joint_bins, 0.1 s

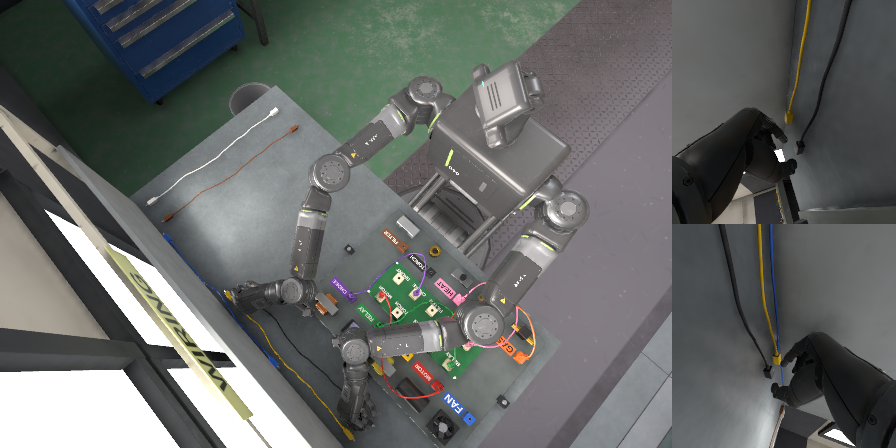R joints 98 7 -115 45 44 -72 36, 747 -233 32, 3 -79 -62, 100 4 0, 16, tips 15 25 124, 15 69 125, 6 44 74, -10 40 66, -21 39 59. L joints 83 11 -76 49 11 -85 25, 727 248 32, -4 79 -61, -100 -5 0, 16, tips 15 -25 124, 15 -69 125, 6 -43 74, -10 -40 66, -21 -39 60. Torso joints 194. Base. Camera 686 107 1169, -22 -25 -94, -72 69 -1

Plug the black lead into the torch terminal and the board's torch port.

127 127 128 127 128 128 129 40 128 130 128 128 126 128 128 128 128 128 128 128 128 128 128 127 128 128 127 128 129 129 39 128 126 128 128 130 128 128 128 128 128 128 128 128 128 128 128 128 128 128
